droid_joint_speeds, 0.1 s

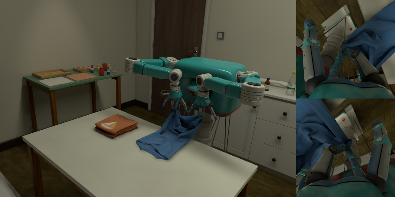R joints 92 37 -76 133 97 -83 -80, 247 -77 117, -10 -1 -99, -97 -23 10, 0, tips 0 -6 124, 76 0 121, 0 8 124, -75 0 122. L joints 88 45 -72 139 -83 85 125, 244 109 126, -10 -2 -99, 97 23 -10, 0, tips 0 -1 123, 82 0 119, 0 -9 127, -76 0 122. Torso joints 375. Base. Camera 1380 717 655, -70 -63 -33, -68 74 3

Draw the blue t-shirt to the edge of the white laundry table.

[-0.08, -0.10, -0.11, 0.03, -0.17, 0.04, 0.06, 1.00, 0.000, 0.000, 0.000, 0.000, 0.000, 0.000, 0.000, 0.000, 0.000, 0.000, 0.000, 0.000, -0.10, -0.11, -0.14, 0.07, -0.23, -0.05, 0.20, 1.00, 0.000, 0.000, 0.000, 0.000, 0.000, 0.000, 0.000, 0.000, 0.000, 0.000, 0.000, 0.000, 0.000, 0.000, 0.000, 0.00]
